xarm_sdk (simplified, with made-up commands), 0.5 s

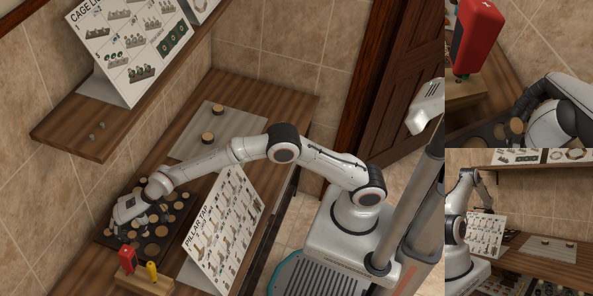R 759 389 80, 3 1 -100, 78 62 3, 30, tips 21 41 176, 34 91 178, 9 92 178, -15 60 80, -31 59 72. Base. Camera 87 1050 1523, 29 -61 -74, -90 -44 1
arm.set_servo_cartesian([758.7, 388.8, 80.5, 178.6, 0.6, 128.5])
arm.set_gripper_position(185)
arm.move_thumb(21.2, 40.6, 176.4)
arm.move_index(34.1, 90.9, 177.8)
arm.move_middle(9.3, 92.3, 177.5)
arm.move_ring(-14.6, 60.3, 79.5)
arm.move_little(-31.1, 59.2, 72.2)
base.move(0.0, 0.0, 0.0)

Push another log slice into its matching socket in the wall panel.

arm.set_servo_cartesian([758.0, 396.9, 69.9, 178.0, -0.1, 130.2])
arm.set_gripper_position(90)
arm.move_thumb(23.2, 52.6, 173.4)
arm.move_index(32.9, 84.4, 176.0)
arm.move_middle(9.1, 86.6, 175.6)
arm.move_ring(-14.8, 60.7, 79.1)
arm.move_little(-30.5, 59.2, 72.1)
base.move(0.1, 0.0, 0.0)
